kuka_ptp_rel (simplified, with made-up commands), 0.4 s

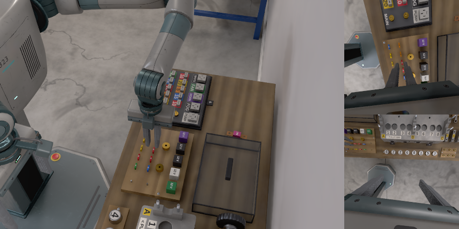R joints 126 70 -90 128 -58 109 -117, 382 -366 315, 0 0 -100, 0 -100 0, 128. L joints 95 20 -102 112 -89 79 8, 509 21 51, 0 0 -100, 99 11 0, 17. Torso joints 667. Camera 798 -664 1085, -20 60 -77, 95 32 0

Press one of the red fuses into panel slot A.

L: PTP_REL {A1 -1.25, A2 -0.27, A3 -0.76, A4 -0.62, A5 -1.42, A6 -0.69, A7 -0.12}
